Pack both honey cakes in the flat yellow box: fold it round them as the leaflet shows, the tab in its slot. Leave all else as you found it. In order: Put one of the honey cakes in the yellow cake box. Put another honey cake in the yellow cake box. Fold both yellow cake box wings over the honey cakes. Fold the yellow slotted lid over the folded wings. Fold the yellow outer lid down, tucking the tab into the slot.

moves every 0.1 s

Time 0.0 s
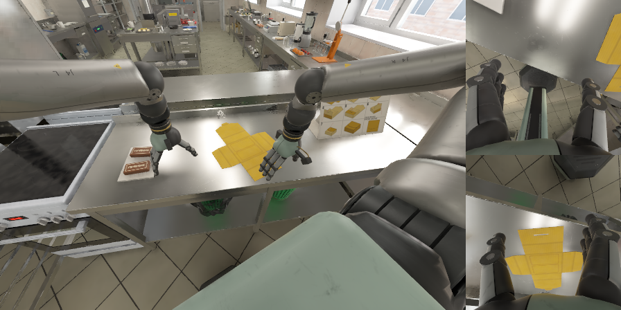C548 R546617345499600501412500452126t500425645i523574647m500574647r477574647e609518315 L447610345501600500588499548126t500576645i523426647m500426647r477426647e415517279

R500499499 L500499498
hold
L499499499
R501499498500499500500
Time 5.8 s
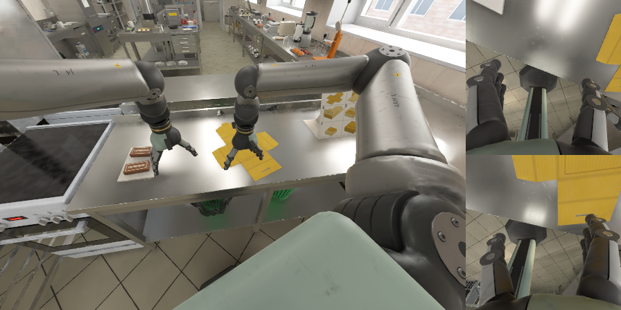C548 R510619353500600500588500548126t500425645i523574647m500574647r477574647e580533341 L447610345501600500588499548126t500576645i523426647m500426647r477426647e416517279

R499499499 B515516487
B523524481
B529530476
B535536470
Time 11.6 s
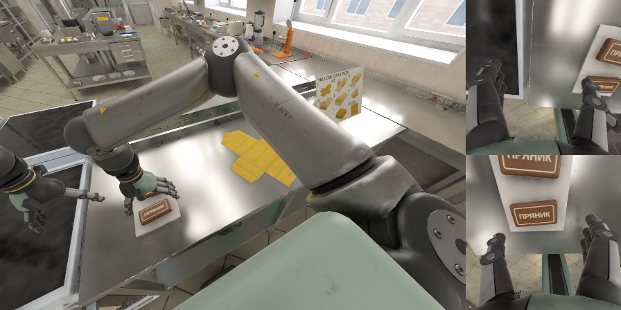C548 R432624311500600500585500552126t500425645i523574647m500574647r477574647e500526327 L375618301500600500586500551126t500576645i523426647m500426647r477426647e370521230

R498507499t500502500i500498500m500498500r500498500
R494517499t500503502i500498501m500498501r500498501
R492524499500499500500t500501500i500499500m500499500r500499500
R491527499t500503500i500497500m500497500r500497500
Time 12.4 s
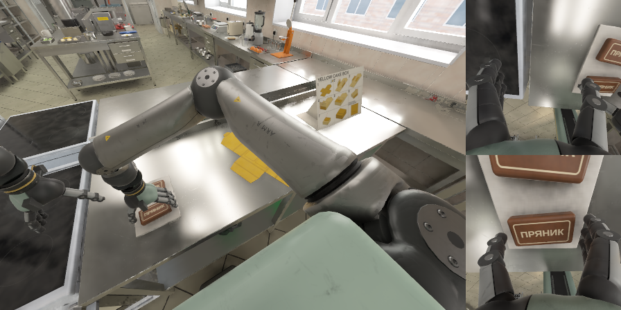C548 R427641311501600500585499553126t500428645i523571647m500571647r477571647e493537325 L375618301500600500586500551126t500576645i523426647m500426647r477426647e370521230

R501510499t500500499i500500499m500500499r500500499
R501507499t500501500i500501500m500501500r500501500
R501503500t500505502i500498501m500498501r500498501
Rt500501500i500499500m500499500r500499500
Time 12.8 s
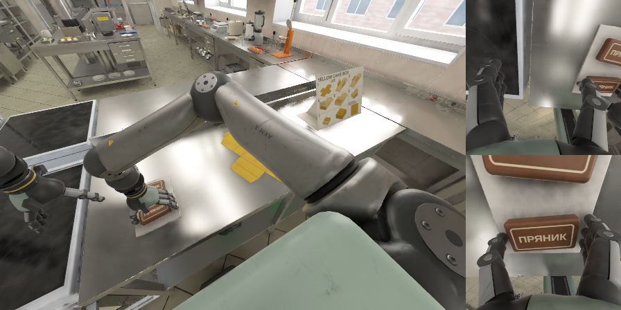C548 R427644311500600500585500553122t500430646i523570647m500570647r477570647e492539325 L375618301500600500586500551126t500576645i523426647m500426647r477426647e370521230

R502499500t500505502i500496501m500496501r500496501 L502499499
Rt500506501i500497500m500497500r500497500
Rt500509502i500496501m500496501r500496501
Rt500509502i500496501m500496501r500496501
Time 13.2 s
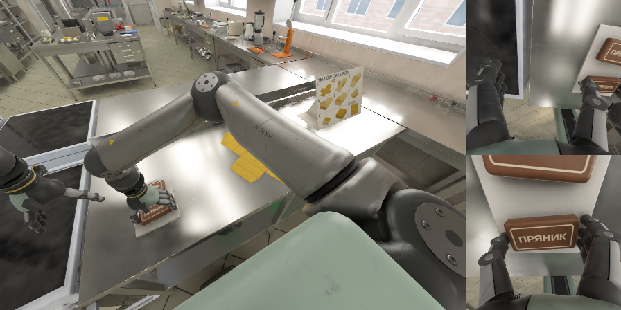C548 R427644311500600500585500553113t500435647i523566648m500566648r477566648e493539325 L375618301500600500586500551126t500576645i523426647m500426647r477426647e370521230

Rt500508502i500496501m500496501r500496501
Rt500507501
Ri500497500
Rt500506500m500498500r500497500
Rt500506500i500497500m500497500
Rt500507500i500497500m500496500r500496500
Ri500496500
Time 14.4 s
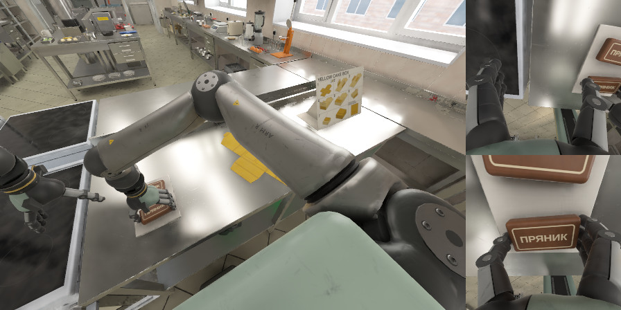C548 R427643311500600500585500553105t500439647i523561647m500561647r477561647e493539325 L375618301500600500586500551126t500576645i523426647m500426647r477426647e370521230

R502480500
R505472500i500494501m500494501r500494501
R511470501 L506499502
R520471505 L513500508
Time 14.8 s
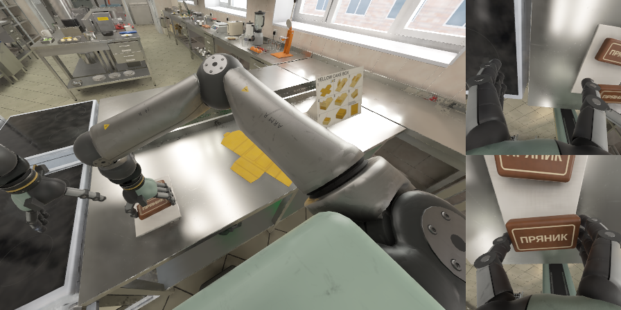C548 R430632312500600500585500553104t500440646i523561647m500561647r477561647e496532327 L377618302500600501586499551126t500576645i523426647m500426647r477426647e370521231

R528477507 L522501514500502500500
R533486509 L529502520500503501500
R537491510 L534503524500503501500
R542493511500501500500 L537504526500504500500
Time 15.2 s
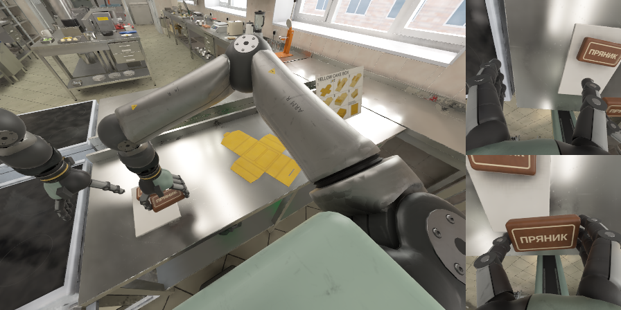C548 R444626316500600500585500553104t500440646i523561647m500561647r477561647e509527334 L389620311500600500588500548126t500576645i523426647m500426647r477426647e374521241

R545493511500502500500 L540504528500504500500
R548494511500502500500t500510501 L542504529500504500500
R548495512500502500500 L542504528500504500500e525502536
R547496512500502499500e542495510 L541504528501504500500e526502534
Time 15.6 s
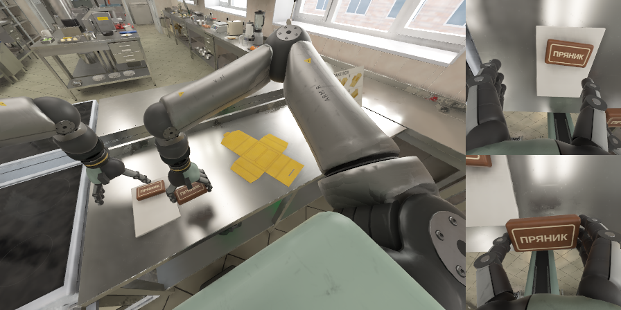C548 R465624321499600500587500550104t500440646i523561647m500561647r477561647e528525341 L407622324500600500591500542126t500576645i523426647m500426647r477426647e383522256

R542497511500502499500e539495507 L536503525501503500500
R537497509e535498505 L531503521500503500500
R530497507500501499500e530500504 L524502516500503500500
R522498505e522501503 L517501511
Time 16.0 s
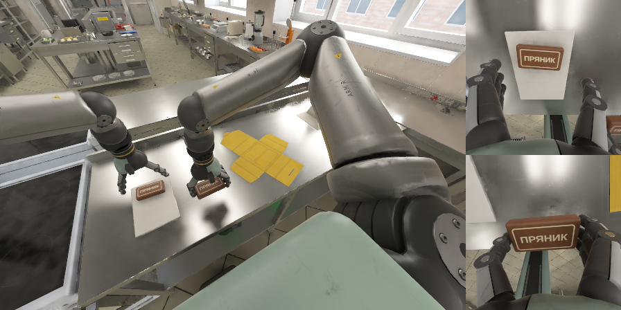C548 R480623325500600500588500548104t500440646i523561647m500561647r477561647e544523343 L419623332500600499592501538126t500576645i523426647m500426647r477426647e393523267

R512499502500501500500e512501501 L509500505
R504499500 L503500501
hold
R500499499500500499500
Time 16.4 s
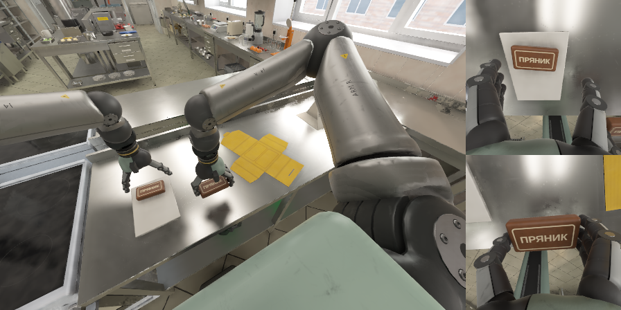C548 R482623326500600500588500547104t500440646i523561647m500561647r477561647e548523344 L421624334500600500592500538126t500576645i523426647m500426647r477426647e395524269

hold
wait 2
R500499498
R499499497 L498499498
hold
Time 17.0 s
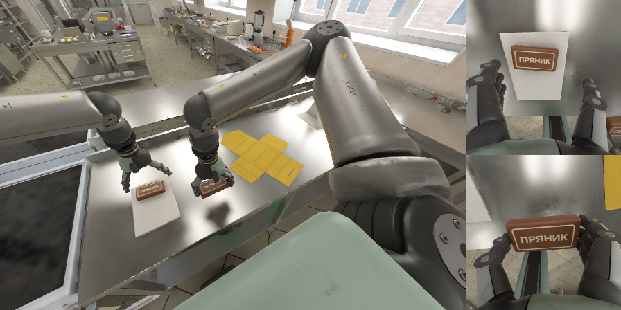C548 R482623326500600500588500547104t500440646i523561647m500561647r477561647e547523343 L420624334500600500592500538126t500576645i523426647m500426647r477426647e395524269

hold
hold
R500499499
L500501498t500498500i500502500m500502500r500502500
L497508498t500497501
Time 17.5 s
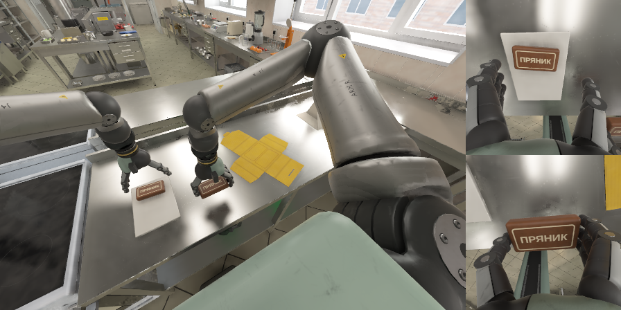C548 R481623326500600500588500548104t500440646i523561647m500561647r477561647e547523343 L420624333500600500592500538126t500575645i523426647m500426647r477426647e394524269

L493517498t500494502i500503501m500503501r500503501
L490524497t500498500i500502500m500502500r500502500
L489527497t500498501
L492525498t500501499i500500499m500500499r500500499
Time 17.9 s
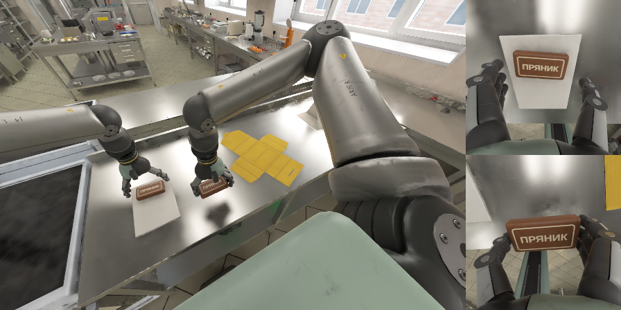C548 R481623326500600500588500548104t500440646i523561647m500561647r477561647e547523343 L416634333500600500592500538124t500571646i523430647m500430647r477430647e393530269

L495521498501499500500i500499500m500499500r500499500
L498517498t500496501i500502501m500502501r500502501
L500514499t500500499i500501500m500501500r500501500
L501510499t500499500i500501500m500501500r500501500
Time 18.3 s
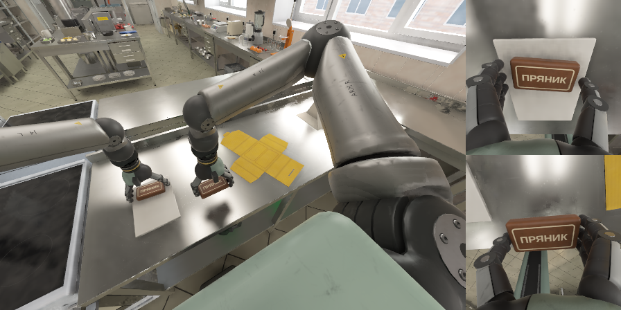C548 R481623326500600500588500548104t500440646i523561647m500561647r477561647e547523343 L415642333500600500592500539122t500570646i523430647m500430647r477430647e392535271

L501507499t500495502i500503501m500503501r500503501
Lt500500499i500500499m500500499r500500499
L500500499t500498500i500501500m500501500r500501500
Lt500494501i500502500m500502500r500502500
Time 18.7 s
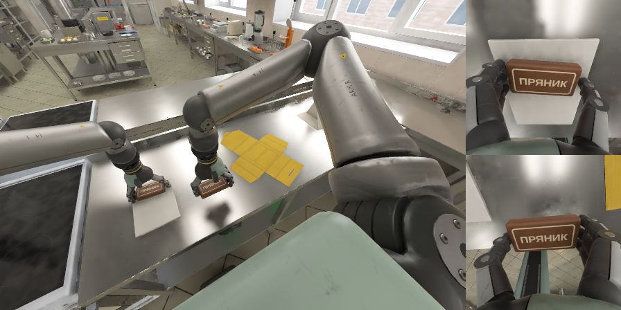C548 R481623326500600500588500548104t500440646i523561647m500561647r477561647e547523343 L415644333500600500592500539120t500569646i523432647m500432647r477432647e392536271

Rt500511501m500495500 Lt500490502i500505501m500505501r500505501
Lt500490502i500506501m500506501r500506501
Lt500491502i500505501m500505501r500505501
Lt500492501i500504501m500504501r500504501
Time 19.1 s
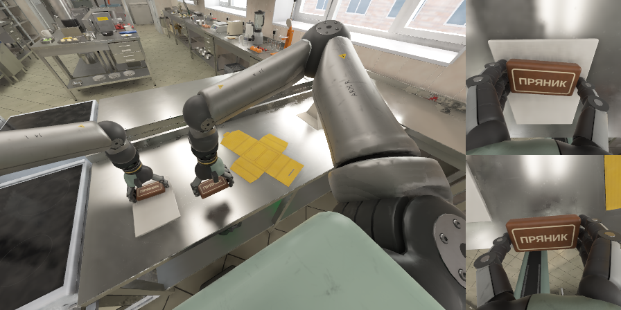C548 R481623326500600500588500548104t500440646i523561647m500561647r477561647e547523344 L415644333500600501592500539108t500563647i523437648m500437648r477437648e392536271

Lt500492501
Li500503500m500503500r500503500
Li500504500m500504500r500504500
Lt500492500
Lt500491500i500505500m500504500r500504500
Lm500505500r500504500
L500499499t500490500r500505500
L500492499i500505501m500505501r500506501
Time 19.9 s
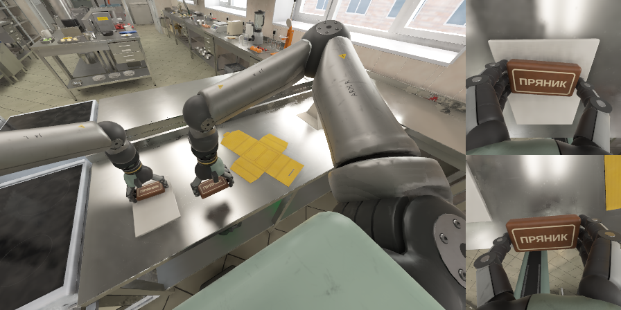C548 R481623326500600500588500548104t500440646i523561647m500561647r477561647e547523343 L415644333500600500592500539104t500561646i523439647m500439647r477439647e392536271

L500484498t500489501i500506501m500506501
L502476497
L504471494
L508470487
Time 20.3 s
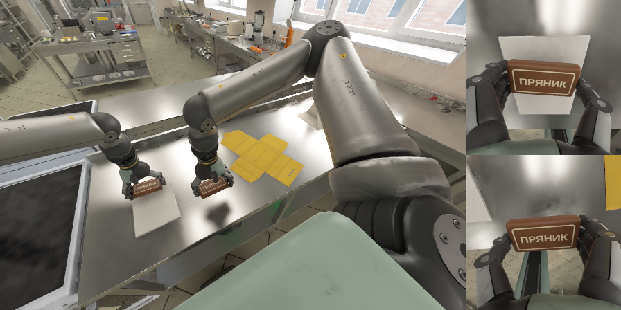C548 R481623326501600500588500548104t500440646i523561647m500561647r477561647e547523343 L416635332500600501592500539104t500561646i523439647m500439647r477439647e391531268

L512473479
L515480474
L517487470499498500500
L519491467499497500500e493492489
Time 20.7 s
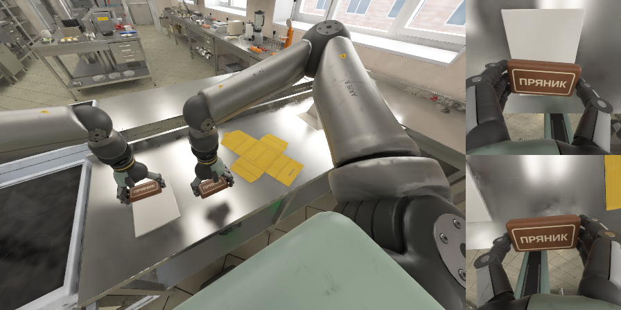C548 R481623326500600500588500548104t500440646i523561647m500561647r477561647e547523344 L422626321500600500592500540104t500561646i523439647m500439647r477439647e387525262

L520493466500497500500e493493489
L520493466500497499500e494495490
L519495466499496499500
L517496470500496500500
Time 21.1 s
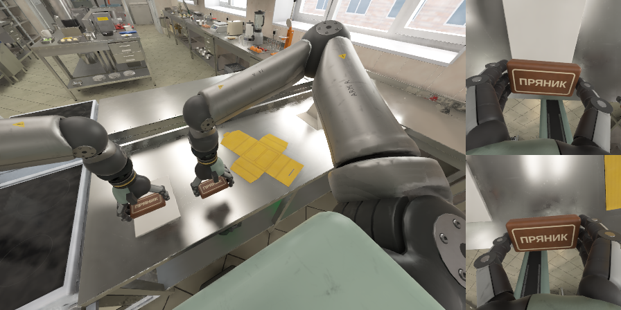C548 R481623326500600500588500548104t500440646i523561647m500561647r477561647e547523344 L430624307500600500589500545104t500561646i523439647m500439647r477439647e384522257

L514497476500497500500
L508498486
L503499495
hold
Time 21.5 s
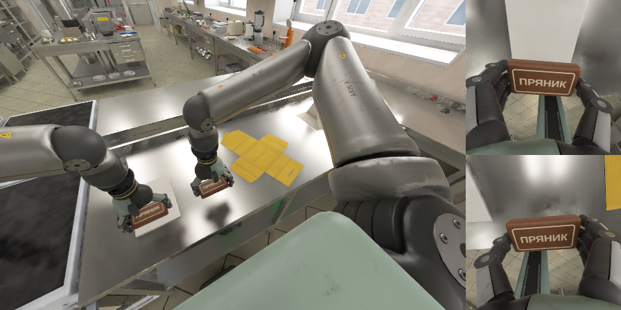C548 R481623326500600500588500548104t500440646i523561647m500561647r477561647e547523344 L434624300500600501588500547104t500561646i523439647m500439647r477439647e383522256

hold
hold
hold
B500496500
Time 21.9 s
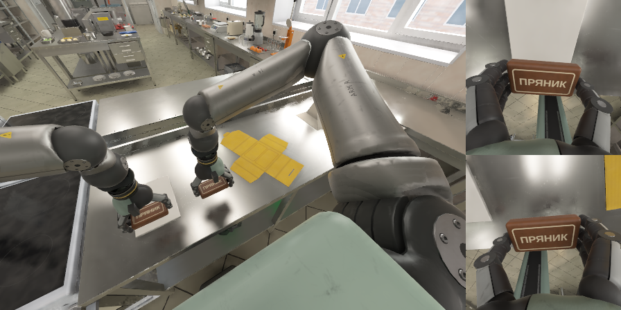C548 R481623326501600500588499548104t500440646i523561647m500561647r477561647e547523344 L434624300500600500588500547104t500561646i523439647m500439647r477439647e383522256

B500489500
Ri500495500m500494501r500495500 B500481500
B500474500
B500467500
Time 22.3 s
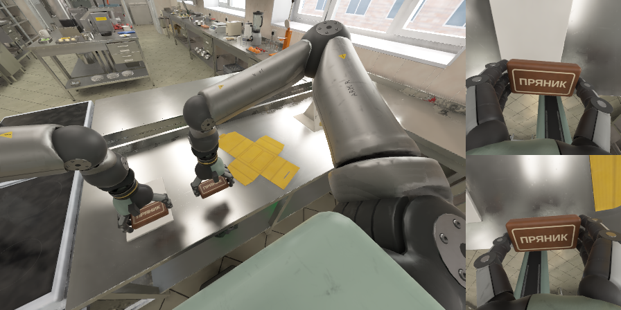C548 R482623326501600500588499547104t500440646i523561647m500561647r477561647e546523343 L434624300500600500588500547104t500561646i523439647m500439647r477439647e382522256

R502499500500500501500 B500459500
B500453500
B500448500
B499443500
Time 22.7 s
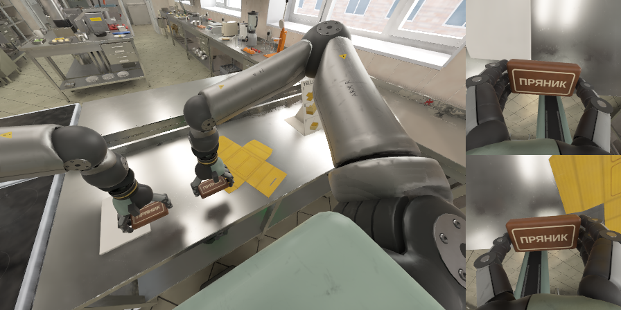C548 R482623326500600500588500548104t500440646i523561647m500561647r477561647e545523342 L434624300500600500588500547104t500561646i523439647m500439647r477439647e381522255

B499438500
B500434500
B500433500
B500431499
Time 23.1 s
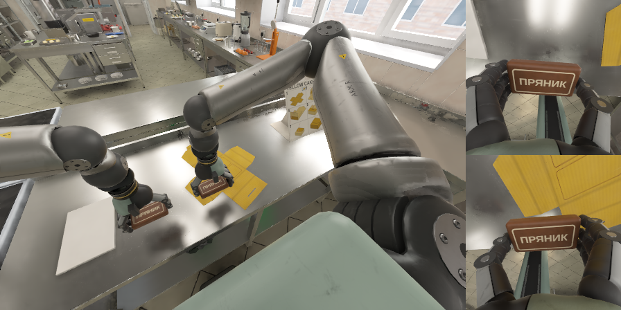C548 R481623326500600500588500548104t500440646i523561647m500561647r477561647e544523342 L434624300500600500588500547104t500561646i523439647m500439647r477439647e380522254

B500431499
B500431500
B499429500
B499432500
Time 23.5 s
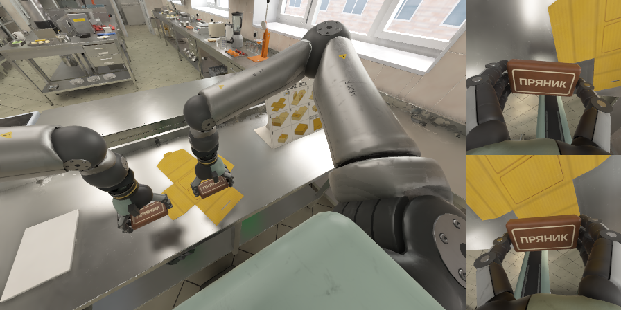C548 R481623326500600500588500548104t500440646i523561647m500561647r477561646e544523342 L434624300500600500588500547104t500561646i523439647m500439647r477439647e380522254

B500434500
B500438500
B500442500
B500447500
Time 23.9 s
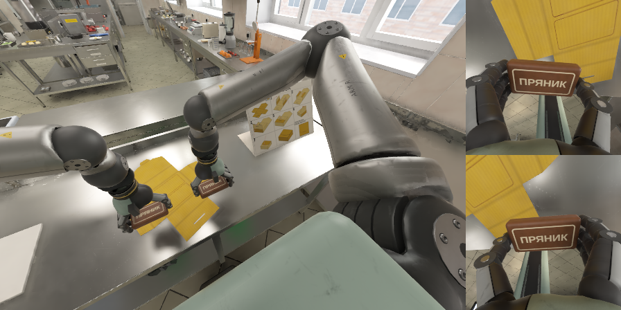C548 R481623326500600500588500548104t500440646i523561647m500561647r477561646e544523342 L434624300500600500588500547104t500561646i523439647m500439647r477439647e380522254

B500453500
B500459500
B500464500
B500471500
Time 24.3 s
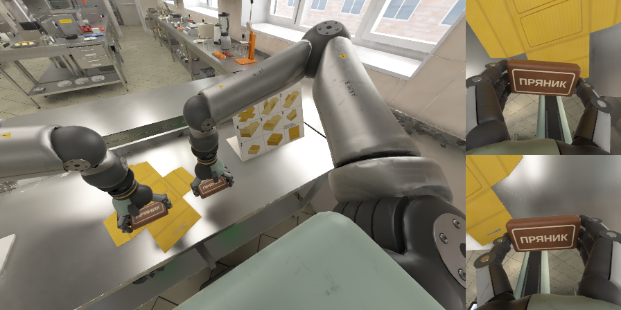C548 R481623326500600500588500548104t500440646i523561647m500561647r477561646e545523343 L434624300500600500588500547104t500561646i523439647m500439647r477439647e381522255

B500479500
B500487500
hold
hold
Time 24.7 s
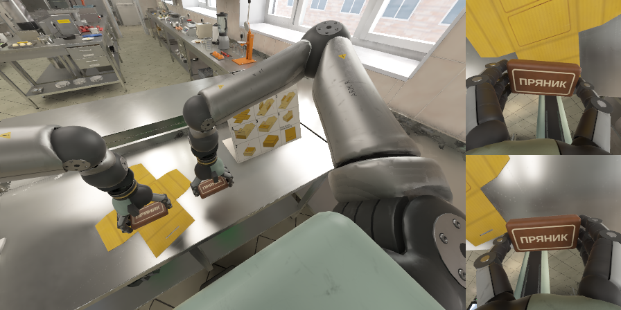C548 R481623326500600500588500548104t500440646i523561647m500561647r477561646e546523343 L433624300500600500588500547104t500561646i523439647m500439647r477439647e382522255

hold
hold
hold
hold
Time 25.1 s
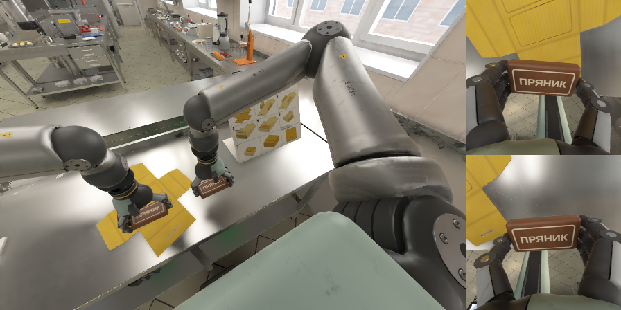C548 R481623326500600500588500548104t500440646i523561647m500561647r477561646e547523344 L434624300500600500588500547104t500561646i523439647m500439647r477439647e383522256

hold
hold
hold
L493503506500497500500
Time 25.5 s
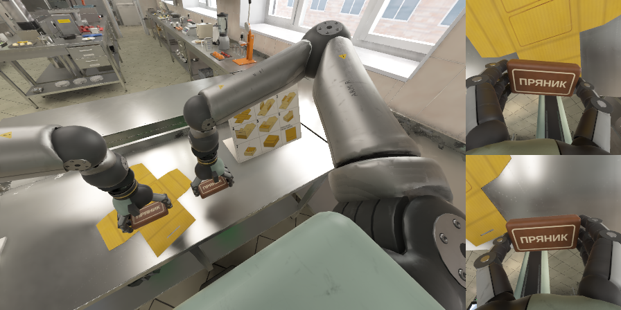C548 R481623326500600500588500548104t500440646i523561647m500561647r477561646e547523344 L434624301500600500588500548104t500561646i523439647m500439647r477439647e383522256

L486507515500494500500
L481510521500492500500
L478512524500491500500
L475514526501490500500
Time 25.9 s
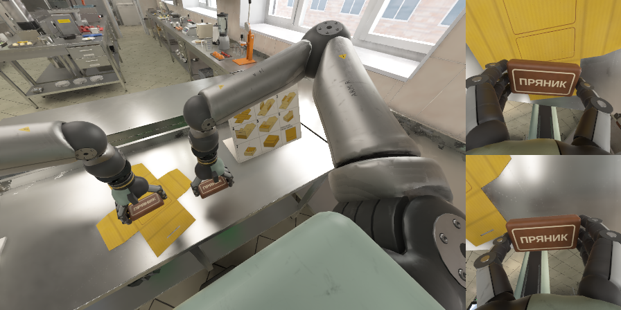C548 R481623326500600500588500548104t500440646i523561647m500561647r477561646e547523344 L425629311500600500581500559104t500561646i523439647m500439647r477439647e382526258

L475515527501490501500t500488501i500505500r500505500
L475515527500490501500
L476515526500490500500
L479515522501491500500
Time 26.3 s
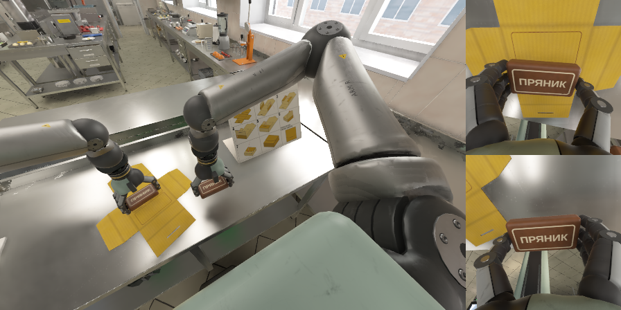C548 R481623326500600500588500548104t500440646i523561647m500561647r477561646e547523343 L413636323501600499571500570103t500560646i523439647m500439647r477439647e384532262

L483515518501493501500
L489513513501495501500
L493511507501497500500
L498510502e503504504
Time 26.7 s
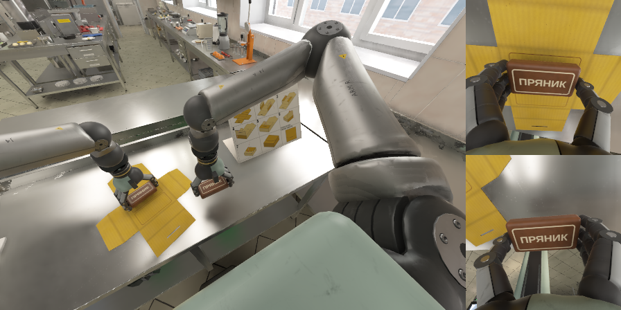C548 R481623326500600500588500548104t500440646i523561647m500561647r477561646e547523343 L409643328501600500566500575103t500560646i523439647m500439647r477439647e385537265

L500509500e504504505
L501507499
L500505498
L500502499
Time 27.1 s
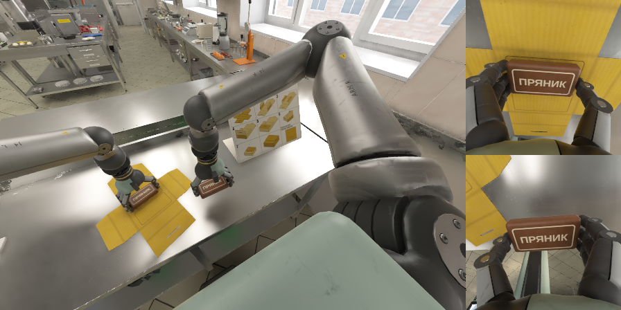C548 R481623326500600500588500548104t500440646i523561647m500561647r477561646e547523343 L409646328500600500566500575103t500560646i523439647m500439647r477439647e386538266

hold
L501499499
hold
Lt500489502i500505501m500505501r500505501
Lt500493502i500500501m500503501r500499500
Lt500498503i500483497m500497501r500483497
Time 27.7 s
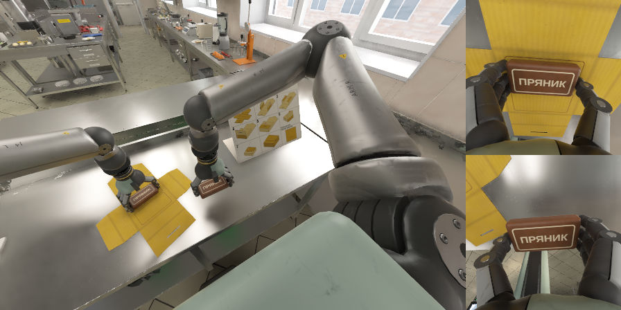C548 R481623326500600500588500548104t500440646i523561647m500561647r477561646e547523343 L409646328500600500566500575104t500560646i523437647m500438647r477437646e386539266

Lt500511501i500476494m500494501r500473492
Lt500515499i500464484m500491500r500468487
Lt500513498i500475487m500491499r500477488
L500500499t500506498i500484489m500494499r500487492
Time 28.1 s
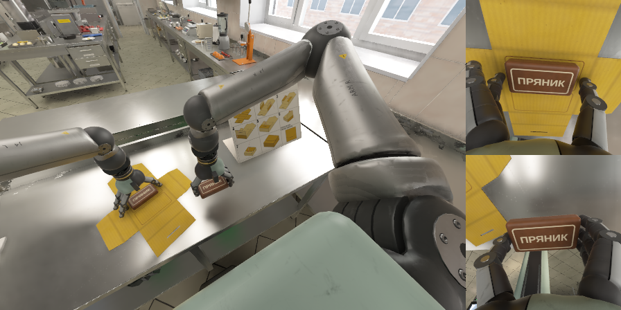C548 R481623326500600500588500548104t500440646i523561647m500561647r477561646e547523344 L409646328500600500566500575126t500573646i523402633m500427647r477404634e386538266

Lt500504498i500494494r500492494
Lt500503499r500495496
L501498499i500496496
L501493499i500498498
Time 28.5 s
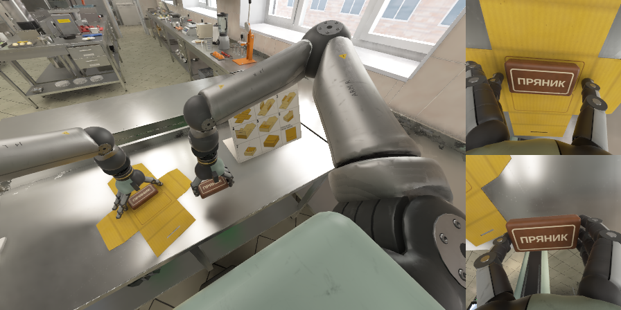C548 R481623326500600500588500548104t500440646i523561647m500561647r477561646e547523343 L409646328500600500566500575126t500576645i523401632m500426647r477398630e386538266

L500486498m500501500r500499499
L500481498
R498499498 L498478497t500498500i500496496m500502500
R490500497500498500500 L492477490
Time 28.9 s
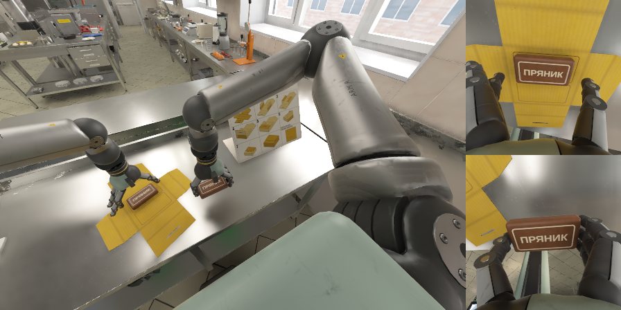C548 R480623325500600500588500548104t500440646i523561647m500561647r477561646e547523343 L408637327500600500566500575126t500575645i523402633m500428647r477398629e385534264

R480502496500496500500 L486480482t500495502i500496497m500507503r500502502
R468504494500495500500 L480489473t500499500i500495496m500501500r500499500
R458505493500493500500 L477496467t500496499m500503499
R450506492501492500500 L474500461t500494499m500505498
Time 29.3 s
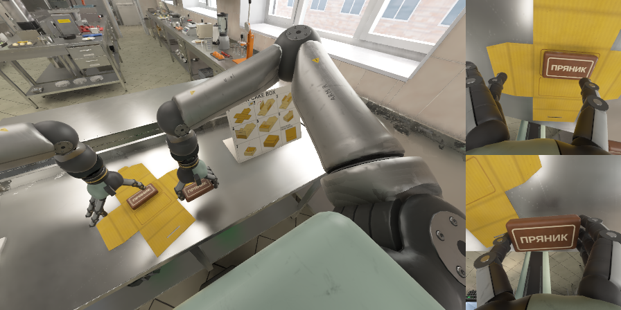C548 R465626323500600500583500556104t500440646i523561647m500561647r477561646e533525342 L399633315500600501566499575121t500571645i523399630m500432647r477398629e377531253

R446506491501491500500 L473500456t500491499m500508499
R443507490500490501500e445506481 L473501452t500490500m500510500
R443507490500490501500 L474500452t500492500m500505500
R445507492500491501500 L476500455t500497500m500501500r500499499e485501457
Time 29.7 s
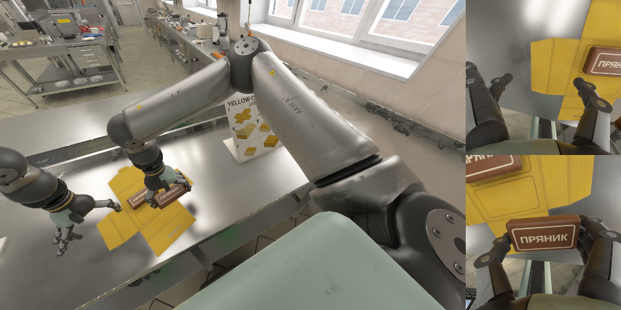C548 R440630320501600500574500568104t500440646i523561647m500561647r477561646e510528334 L387634295500600501566499575102t500561645i523399630m500441647r477398630e367531233

R449506493500492501500 L480500462t500501501m500506501r500500499
R458505494501492501500 L487500474t500504500m500501500r500499499
R466504495501494501500 L493500484t500500499m500502500
R482501497500497501500 L499499493
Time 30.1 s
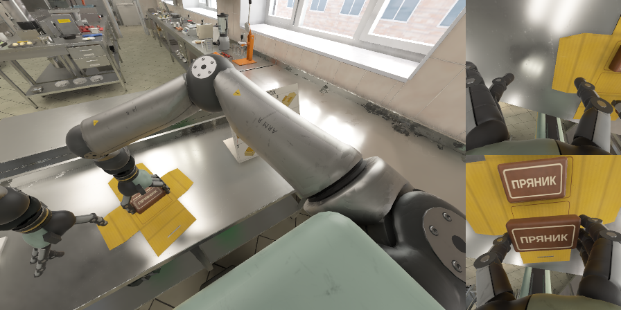C548 R422632317501600500567500575104t500440646i523561647m500561647r477561646e493532323 L381635285500600501566499575101t500562645i523399630m500443647r477400631e364532220

R496499499 Lt500494500i500501500m500508500r500499499
Lt500498500i500499499m500500499r500498498
Lt500497500m500502500
Lt500499500m500496500r500496497
